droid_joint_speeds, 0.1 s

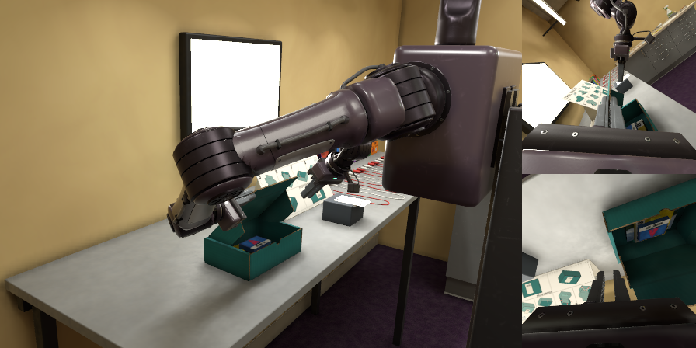R joints 99 46 -120 133 -62 -53 4, 448 -159 1098, 66 -2 -75, 19 97 14, 14. L joints 63 58 -100 92 10 56 17, 476 81 1140, -1 -100 0, -72 0 -70, 2. Torso joints 914. Base. Camera -176 902 1474, 58 -77 -25, -79 -61 3

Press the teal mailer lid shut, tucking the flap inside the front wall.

[0.12, 0.03, 0.45, -0.22, -0.55, 0.93, 1.21, 0.74, 0.11, -0.07, -0.39, -0.08, 0.44, 0.03, -0.97, 1.00, 0.001, 0.000, 0.000, 0.00]
